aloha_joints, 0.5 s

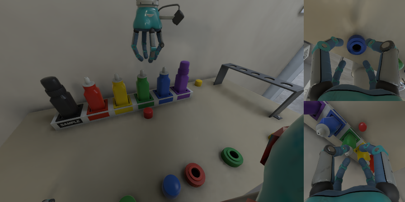R joints 71 62 -64 106 88 -90 -16, 454 -258 244, 2 0 -100, 27 96 1, 33, tips 0 -23 123, 23 0 123, 0 23 123, -23 0 123. L joints 67 32 -101 127 -125 76 85, 226 111 51, 0 1 -100, 86 -51 -1, 64, tips 0 39 123, 39 0 123, 0 -39 123, -39 0 123. Torso joints 494. Base. Head -36 38. Camera 146 -51 340, 64 -46 -62, -59 -81 0
[1.170, 0.558, -1.767, 2.217, -2.190, 1.319, 1.480, 0.51, 0.000, 0.039, 0.123, 0.039, 0.000, 0.123, 0.000, -0.039, 0.123, -0.039, 0.000, 0.123, 1.240, 1.073, -1.120, 1.847, 1.536, -1.565, -0.277, 0.26, 0.000, -0.023, 0.123, 0.023, 0.000, 0.123, 0.000, 0.023, 0.123, -0.023, 0.000, 0.123, 0.494, 0.000, 0.000, 0.000, -0.627, 0.664]

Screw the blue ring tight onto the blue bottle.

[1.127, 0.530, -1.789, 2.113, -2.223, 1.273, 1.427, 0.51, 0.000, 0.039, 0.123, 0.039, 0.000, 0.123, 0.000, -0.039, 0.123, -0.039, 0.000, 0.123, 1.240, 1.073, -1.120, 1.847, 1.536, -1.565, -0.277, 0.26, 0.000, -0.023, 0.124, 0.023, 0.000, 0.123, 0.000, 0.023, 0.123, -0.023, 0.000, 0.122, 0.494, 0.000, 0.000, 0.000, -0.626, 0.661]
